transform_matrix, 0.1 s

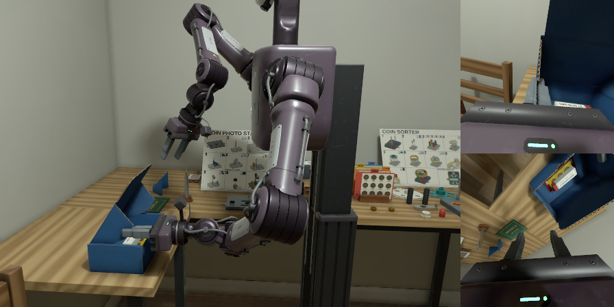R 387 -60 1072, 45 -18 -87, 65 74 18, 49. L 479 149 913, 100 -8 -1, -7 -100 3, 2. Base. Camera 257 959 1304, -5 -97 -22, -100 5 1
right matrix: -0.615 0.646 0.452 0.387 0.647 0.741 -0.180 -0.060 -0.451 0.182 -0.874 1.072; gripper: 0.049
left matrix: 0.013 -0.075 0.997 0.479 0.032 -0.997 -0.075 0.149 0.999 0.033 -0.011 0.913; gripper: 0.002
base: 0.000 0.000 0.000

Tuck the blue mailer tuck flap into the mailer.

right matrix: -0.472 0.815 0.336 0.398 0.820 0.546 -0.172 -0.057 -0.324 0.194 -0.926 1.095
left matrix: 0.018 -0.077 0.997 0.479 0.031 -0.996 -0.078 0.149 0.999 0.032 -0.016 0.912; gripper: 0.000
